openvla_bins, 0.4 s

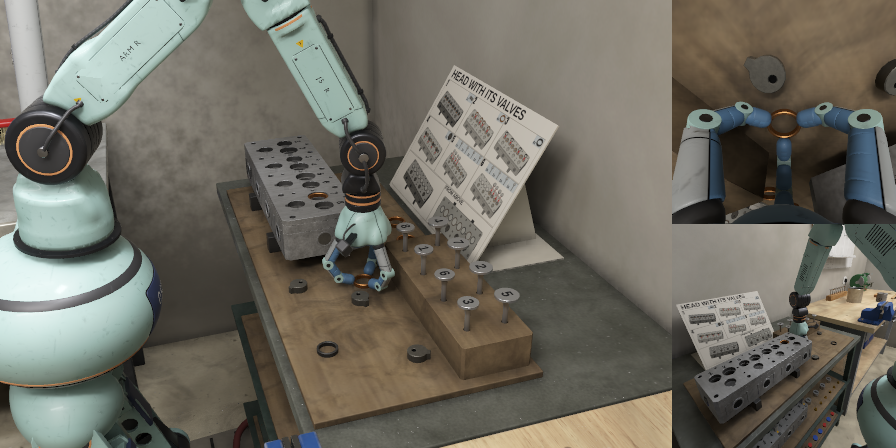R 49 101 1262, 3 89 46, -62 -34 71, 32, tips 0 -24 132, 21 12 132, -21 12 132. Base. Camera 681, -4 -89 -45

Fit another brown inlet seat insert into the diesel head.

127 110 119 128 129 129 31 128 128 128 127 127 128 129 127 127 128 128 128
